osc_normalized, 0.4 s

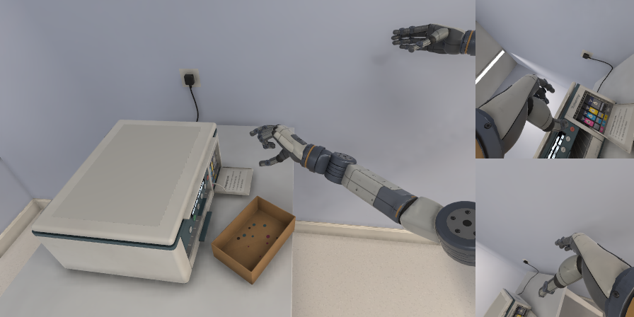R 505 -21 1138, 62 76 -19, 78 -62 2, 96, tips 15 -12 123, 21 106 124, 4 106 125, -13 107 122, -28 104 102. L 575 462 960, 69 53 -50, -67 19 -72, 47, tips 15 -4 125, 15 -89 126, 6 -44 75, -10 -40 66, -21 -39 59. Camera 102 839 1448, 64 -41 -65, -59 -81 -7

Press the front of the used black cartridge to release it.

[0.000, 0.000, 0.000, 0.000, 0.000, 0.000, -1.00, 0.000, 0.000, 0.000, 0.000, 0.000, 0.000, 0.000, 0.000, 0.000, 0.000, 0.000, 0.000, 0.000, 0.000, 0.000, 0.123, -0.036, -0.152, 0.413, 0.182, -0.072, 0.02, 0.000, 0.000, 0.000, 0.000, 0.000, 0.000, 0.000, 0.000, 0.000, 0.000, 0.000, 0.000, 0.000, 0.000, 0.000]
